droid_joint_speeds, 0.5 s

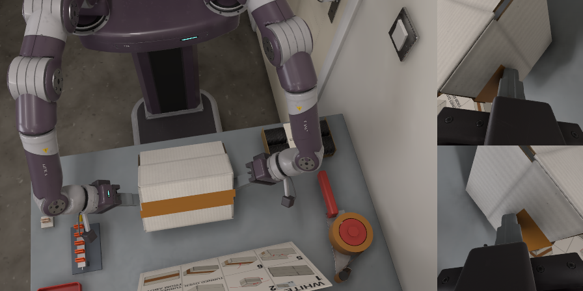R joints 13 66 17 64 -129 -65 -47, 520 -134 118, -7 74 -67, 7 67 74, 0. L joints 13 61 25 60 -128 -64 -48, 522 132 120, -4 -74 -67, -5 68 -74, 0. Torso joints 797. Base. Camera 895 4 1205, -41 9 -91, 18 98 1

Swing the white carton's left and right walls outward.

[-0.03, 0.57, -0.33, -0.57, -0.23, -0.42, 0.61, 1.00, -0.03, 0.62, -0.40, -0.54, -0.24, -0.43, 0.65, 1.00, 0.000, 0.000, 0.000, 0.000]
